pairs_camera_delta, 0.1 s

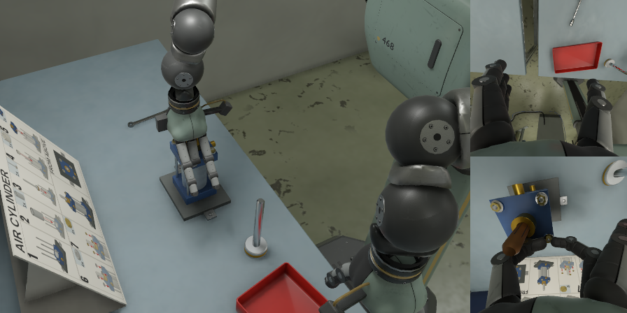R -102 3 1158, -3 70 72, 42 66 -62, 5, tips 0 -12 130, 23 103 129, 0 11 132, -23 103 129. L 170 217 710, -3 69 72, -47 -65 60, 126, tips 0 76 145, 23 -74 147, 0 -74 147, -23 -74 147. Base. Camera 996, 4 -69 -72

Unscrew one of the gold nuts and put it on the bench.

R: position x=+0 y=+1 z=+1 rotation rx=+0.1 ry=-0.7 rz=-0.8 grip=-5 thumb thumb_x=+0 thumb_y=+7 thumb_z=-5 index index_x=+0 index_y=-7 index_z=+5 middle middle_x=+0 middle_y=-11 middle_z=-7 ring ring_x=+0 ring_y=-6 ring_z=+5 | L: position x=+0 y=+0 z=+0 rotation rx=+0.1 ry=+0.0 rz=+0.0 | base forward=+0 left=+0 turn_left=+0.0
